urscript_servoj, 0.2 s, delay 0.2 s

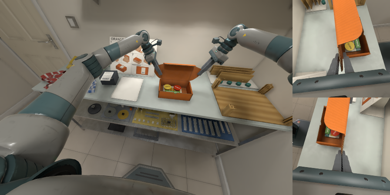R joints 99 32 -101 55 -60 82 -72, 774 -253 999, -1 37 -93, 100 3 0, 2. L joints 84 19 -74 63 -80 78 -47, 765 19 977, 2 -50 -86, -100 -3 0, 16. Torso joints 672. Base. Head 10 48. Camera 135 13 1395, 66 12 -75, 17 -98 0
servoj([1.7266, 0.5657, -1.7560, 0.9536, -1.0442, 1.4360, -1.2544]) # right
rq_move(251) # right
servoj([1.4681, 0.3308, -1.2915, 1.0946, -1.3967, 1.3658, -0.8117]) # left
rq_move(222) # left
set_torso([0.672])
set_base([0.000, 0.000, 0.0000])
set_head([0.1759, 0.8372])

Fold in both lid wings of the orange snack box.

servoj([1.7256, 0.5627, -1.7544, 0.9448, -1.0416, 1.4401, -1.2601]) # right
rq_move(255) # right
servoj([1.5457, 0.3438, -1.3390, 1.0824, -1.4206, 1.4834, -0.7962]) # left
set_base([0.000, 0.000, 0.0002])
set_head([0.1784, 0.8366])
